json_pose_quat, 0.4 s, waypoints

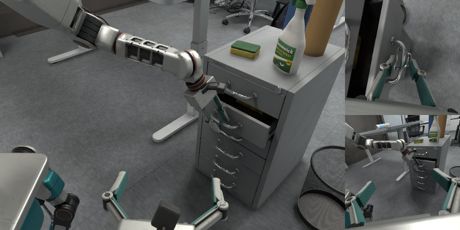R 553 -57 287, 11 97 -22, 99 -10 3, 144. L 727 402 39, 50 1 -87, -65 -65 -39, 40. Camera 558 -367 670, 0 79 -62, 100 1 1
{"right": {"position": [0.553, -0.057, 0.287], "rotation": [0.408, -0.573, -0.531, -0.472], "gripper": 0.144}, "left": {"position": [0.727, 0.402, 0.039], "rotation": [0.115, -0.878, 0.402, -0.233], "gripper": 0.040}}

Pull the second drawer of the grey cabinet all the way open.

{"right": {"position": [0.553, -0.058, 0.287]}, "left": {"position": [0.729, 0.402, 0.034], "rotation": [0.115, -0.878, 0.402, -0.234], "gripper": 0.000}}
